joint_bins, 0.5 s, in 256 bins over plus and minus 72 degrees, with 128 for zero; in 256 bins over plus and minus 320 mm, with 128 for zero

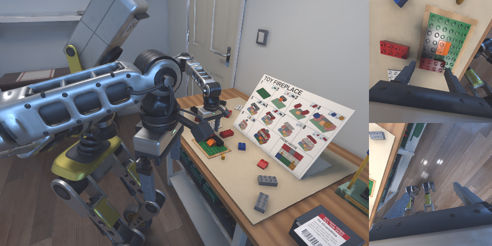R joints 135 49 -112 101 121 -98 49, 402 -233 284, 0 0 -100, 0 -100 0, 110. L joints 98 67 -106 117 -91 81 7, 382 286 57, 0 0 -100, -67 -74 0, 73. Torso joints 343. Base. Camera 545 -502 588, -29 80 -52, 94 35 1

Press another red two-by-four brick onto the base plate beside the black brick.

128 128 128 128 128 128 128 255 130 151 134 110 130 137 113 185 128 128 128 128
